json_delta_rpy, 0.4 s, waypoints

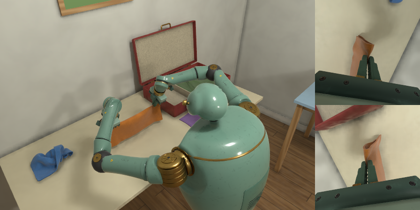R 636 -123 178, 40 -1 -92, -92 0 -40, 4. L 637 206 178, 39 1 -92, 92 0 39, 5. Base. Camera -338 639 1037, 64 -51 -57, -65 -76 -4

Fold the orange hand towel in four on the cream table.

{"right": {"position": {"x": -1.5, "y": 0.7, "z": -31.9}, "rotation": {"roll": 0.0, "pitch": -3.9, "yaw": 0.2}, "grip": 0.01}, "left": {"position": {"x": -1.8, "y": 0.1, "z": -32.4}, "rotation": {"roll": -0.1, "pitch": -4.0, "yaw": 0.0}, "grip": 0.06}}
